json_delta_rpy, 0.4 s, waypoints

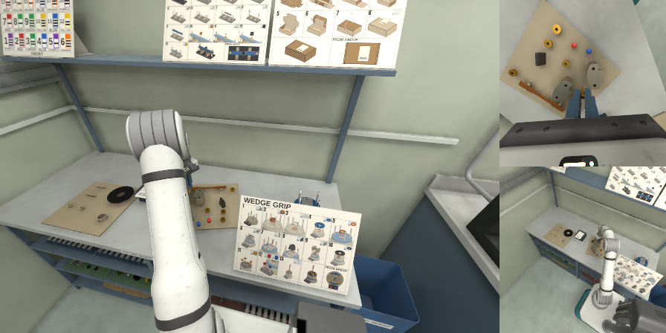R 353 -514 202, 1 1 -100, 48 88 1, 7. Base. Head -77 36. Camera -57 65 780, 18 -79 -58, -98 -22 0

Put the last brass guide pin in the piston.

{"arm": {"position": {"x": -150.0, "y": -47.1, "z": 0.4}, "rotation": {"roll": -0.2, "pitch": 0.8, "yaw": -17.0}, "grip": 0.00}, "base": {"forward": -0.1, "left": 0.0, "turn_left": 0.0}}
